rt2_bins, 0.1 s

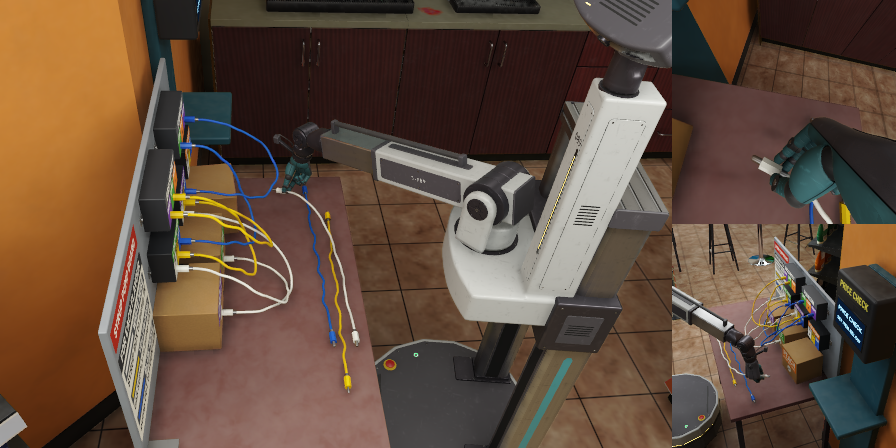R 601 -429 828, 35 46 -82, -18 -82 -54, 10, tips 16 35 122, 23 61 123, 7 59 123, -8 29 64, -17 30 56. Base. Camera 446 1151 2095, -1 -75 -66, -100 -4 6

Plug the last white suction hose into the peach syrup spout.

0 135 128 125 130 125 143 255 128 129 127 128 127 128 128 127 128 128 128 128 128 128 128 128 128 128
